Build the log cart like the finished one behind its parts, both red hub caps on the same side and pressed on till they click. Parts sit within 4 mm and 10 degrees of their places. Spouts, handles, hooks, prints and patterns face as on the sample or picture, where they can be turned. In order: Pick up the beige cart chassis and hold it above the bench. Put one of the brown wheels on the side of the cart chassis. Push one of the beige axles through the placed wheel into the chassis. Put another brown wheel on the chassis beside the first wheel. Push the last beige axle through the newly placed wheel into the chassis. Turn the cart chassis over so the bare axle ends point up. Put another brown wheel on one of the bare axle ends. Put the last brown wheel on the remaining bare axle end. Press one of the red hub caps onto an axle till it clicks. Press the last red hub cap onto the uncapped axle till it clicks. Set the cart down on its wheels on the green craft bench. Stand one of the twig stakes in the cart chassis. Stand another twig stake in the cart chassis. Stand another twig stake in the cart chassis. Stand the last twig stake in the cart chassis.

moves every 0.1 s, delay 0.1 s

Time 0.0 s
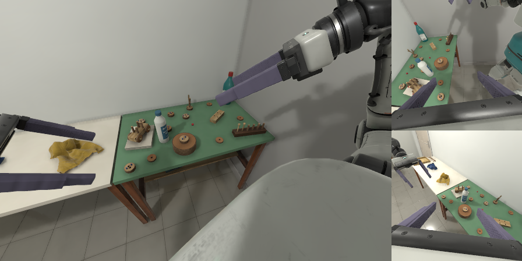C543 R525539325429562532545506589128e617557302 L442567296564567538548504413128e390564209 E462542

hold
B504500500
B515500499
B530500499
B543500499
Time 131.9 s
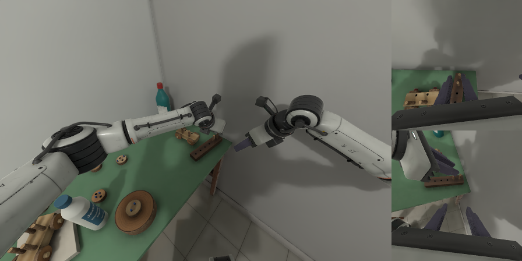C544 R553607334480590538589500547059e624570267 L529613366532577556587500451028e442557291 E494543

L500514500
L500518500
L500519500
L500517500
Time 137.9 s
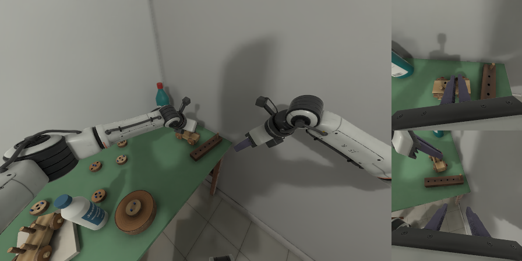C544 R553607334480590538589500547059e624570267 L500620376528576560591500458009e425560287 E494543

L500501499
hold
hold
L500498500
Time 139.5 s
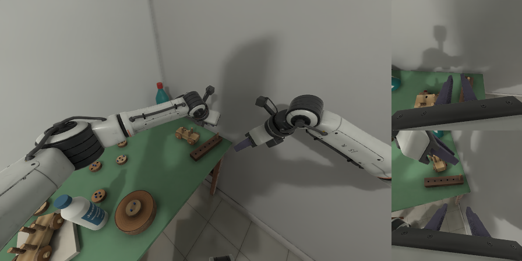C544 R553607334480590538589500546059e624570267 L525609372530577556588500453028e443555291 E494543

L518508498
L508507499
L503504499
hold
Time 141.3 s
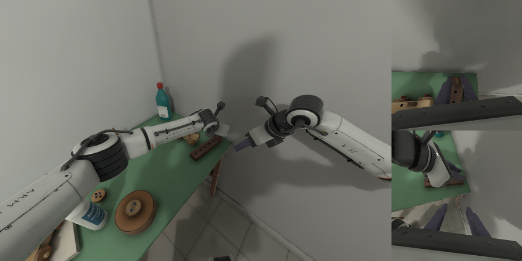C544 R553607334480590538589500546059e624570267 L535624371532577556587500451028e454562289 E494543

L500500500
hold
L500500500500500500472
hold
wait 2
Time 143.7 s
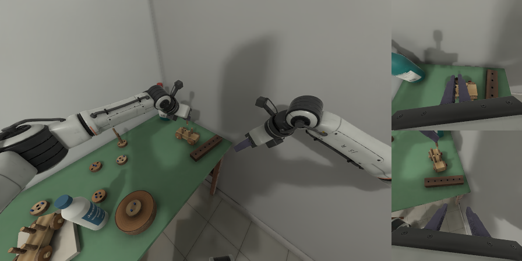C544 R553607334480590538589500547059e625570267 L493607381528576558590500456009e422554288 E494543

L495519501500499500500
L499515501
L500509501
L501504500
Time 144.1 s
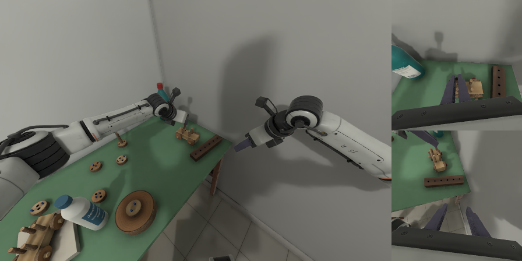C544 R553607334480590538589500546059e624570267 L490615382527576558590500457009e422558287 E494543

hold
L500500499
hold
hold
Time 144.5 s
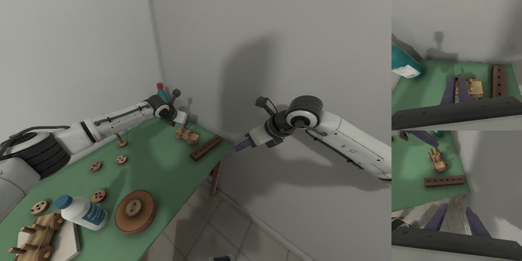C544 R553607334480590538589500547059e624570267 L491615382527576558590500457009e422558287 E494543

L500502500
L499505500
L499506500
L499505500
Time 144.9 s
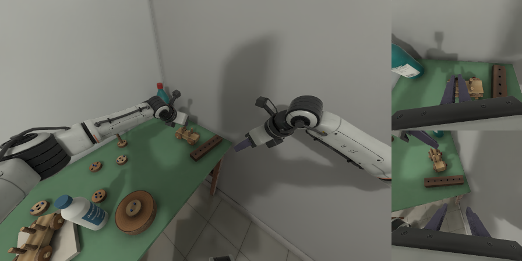C544 R553607334480590538589500547059e624570267 L490617382527577558590500457009e422559287 E494543

L500505500
L500505500
L500506500
L500508500
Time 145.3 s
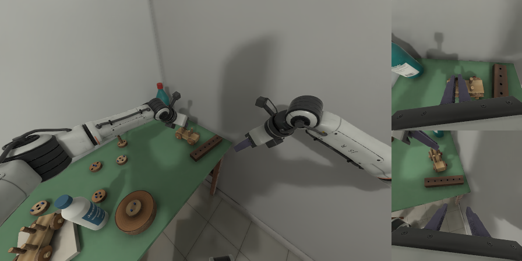C544 R553607334480590538589500547059e624570267 L490618382528576559590500457009e422560287 E494543

L500509499
L499510499
L499512499
L499513499
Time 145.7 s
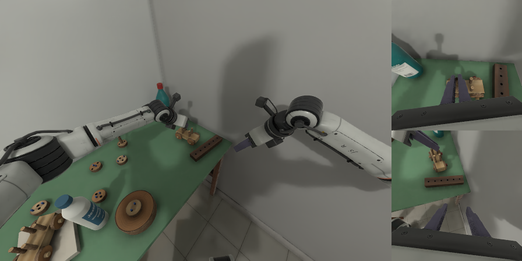C544 R553607335480590539589500547059e624570267 L491619382528576559590500457009e422561287 E494543

L499515499
L499516499
L499516499
L499517499
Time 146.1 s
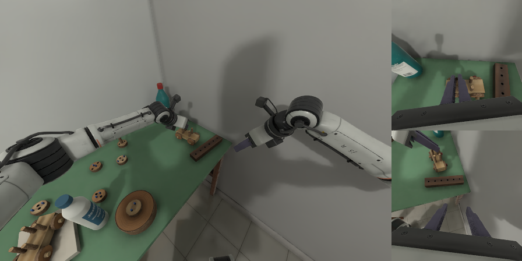C544 R553607335480590539589500547059e624570267 L491620382528575560590500457009e422561287 E494543

L499520499
L499522499
hold
hold
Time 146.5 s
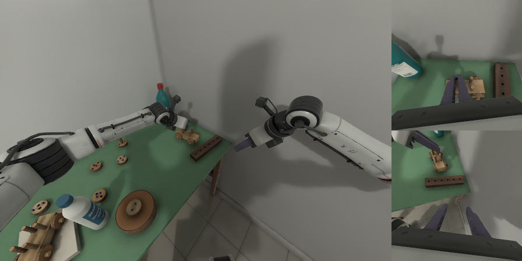C544 R553607335480590539589500547059e624570268 L491621383528575560590500457009e422562287 E494543

L499512499
L499503499496500501516e502493503
L499501499497500501500
hold
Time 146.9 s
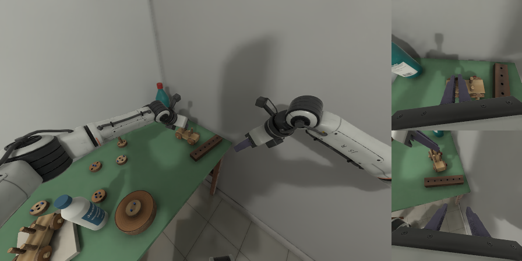C544 R553607334480590538589500546059e624570267 L491620382528576559590500457009e422560286 E494543

hold
hold
hold
hold
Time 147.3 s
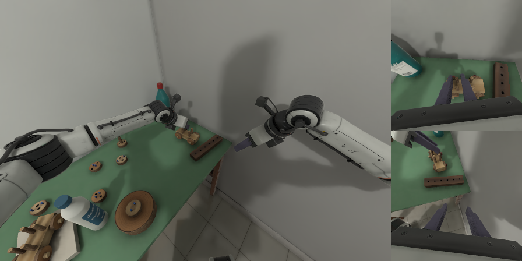C544 R553607334480590538589500547059e624570267 L490620382528577558590500457025e422560287 E494543

L500496501
L500492500
L500485499
L499478499
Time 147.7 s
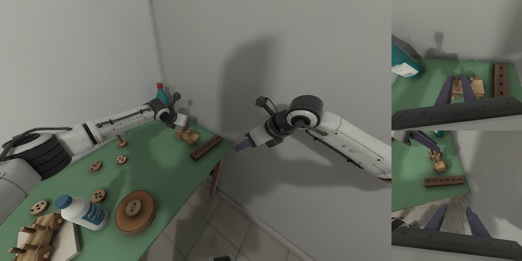C544 R553607334480590538589500547059e624570267 L491618382528577558590500457025e422559287 E494543

L499471495
L497468491
L496471487500501500500
L495476485
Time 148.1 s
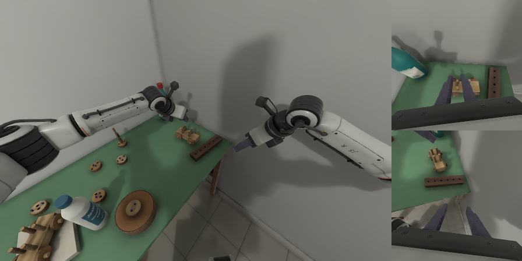C544 R553607334480590538589500547059e624570267 L489605379528576558590500457025e418554287 E494543

L496485486
L497493490
L499499495
hold
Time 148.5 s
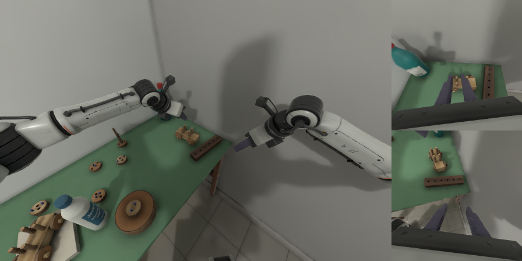C544 R553607334480590538589500547059e624570267 L488599373528576558590500457025e413550285 E494543

hold
hold
hold
hold
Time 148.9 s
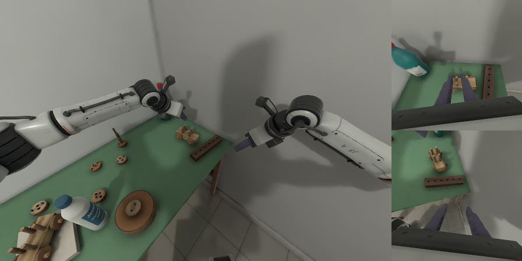C544 R553607334480590538589500546059e624570267 L488599373528577558590500456025e413550285 E494543

hold
hold
hold
hold
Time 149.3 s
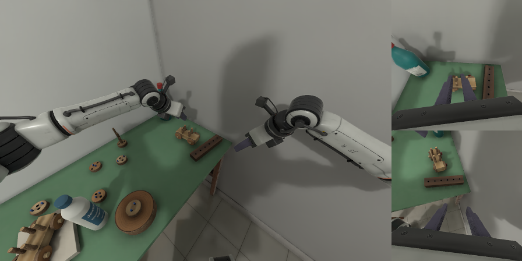C544 R553607334480590538589500547059e624570267 L488599373528577558590500456025e413550285 E494543

done
